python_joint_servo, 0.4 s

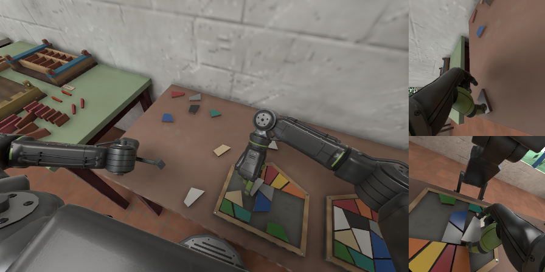R joints 65 17 -83 81 103 -102 -90, 355 -65 60, -9 -22 -97, -94 34 0, 43, tips 15 8 125, 15 86 125, 7 45 62, -10 42 56, -22 42 51. L joints 51 79 -91 137 15 -92 82, 309 392 56, -15 41 -90, -94 -34 0, 34, tips 15 -13 124, 15 -80 125, 6 -43 74, -10 -40 66, -22 -40 59. Torso joints 463. Base. Camera 95 25 605, 59 19 -79, 31 -95 0
right.servo_j([1.142, 0.305, -1.443, 1.406, 1.797, -1.778, -1.577])
right.gripper.move(0.043)
right.move_thumb(0.015, 0.008, 0.125)
right.move_index(0.015, 0.086, 0.125)
right.move_middle(0.007, 0.045, 0.062)
right.move_ring(-0.010, 0.042, 0.056)
right.move_little(-0.022, 0.042, 0.051)
left.servo_j([0.888, 1.377, -1.590, 2.395, 0.260, -1.599, 1.439])
left.gripper.move(0.034)
left.move_thumb(0.015, -0.013, 0.124)
left.move_index(0.015, -0.080, 0.125)
left.move_middle(0.006, -0.043, 0.074)
left.move_ring(-0.010, -0.040, 0.066)
left.move_little(-0.022, -0.040, 0.059)
torso.move(0.463)
base.move(0.000, 0.000, 0.000)

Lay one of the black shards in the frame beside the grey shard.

right.servo_j([1.216, 0.229, -1.637, 1.464, 1.812, -1.774, -1.753])
right.gripper.move(0.027)
right.move_thumb(0.016, 0.023, 0.124)
right.move_index(0.016, 0.072, 0.125)
right.move_middle(0.007, 0.044, 0.063)
right.move_ring(-0.010, 0.043, 0.056)
left.servo_j([0.844, 1.435, -1.613, 2.332, 0.266, -1.570, 1.540])
left.move_thumb(0.015, -0.014, 0.124)
left.move_middle(0.006, -0.043, 0.073)
left.move_ring(-0.010, -0.040, 0.065)
left.move_little(-0.021, -0.040, 0.059)
